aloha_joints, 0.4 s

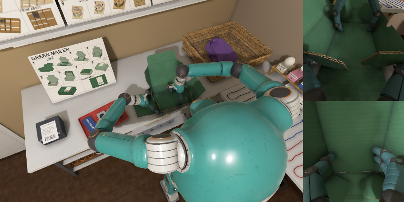R joints 69 34 -67 96 67 -87 74, 429 -58 18, 1 1 -100, 100 -3 1, 95, tips 0 -55 145, 12 53 146, -12 61 146. L joints 46 49 -55 85 122 -49 7, 437 66 18, -3 -87 -50, -100 4 0, 126, tips 0 101 127, 12 -103 128, -12 -100 130. Torso joints 477. Base. Camera -119 346 936, 52 -22 -83, -37 -93 2
[0.798, 0.852, -0.960, 1.492, 2.137, -0.849, 0.119, 1.00, 0.000, 0.101, 0.127, 0.012, -0.103, 0.128, -0.012, -0.100, 0.130, 1.202, 0.598, -1.177, 1.669, 1.163, -1.520, 1.294, 0.75, 0.000, -0.055, 0.145, 0.012, 0.053, 0.146, -0.012, 0.061, 0.146, 0.477, 0.000, 0.000, 0.000]

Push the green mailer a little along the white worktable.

[0.819, 0.847, -0.960, 1.481, 2.138, -0.866, 0.124, 1.00, 0.000, 0.092, 0.134, 0.012, -0.100, 0.130, -0.012, -0.091, 0.135, 1.190, 0.587, -1.191, 1.650, 1.154, -1.503, 1.284, 0.75, 0.000, -0.055, 0.145, 0.012, 0.054, 0.147, -0.012, 0.060, 0.146, 0.476, 0.000, 0.000, 0.000]
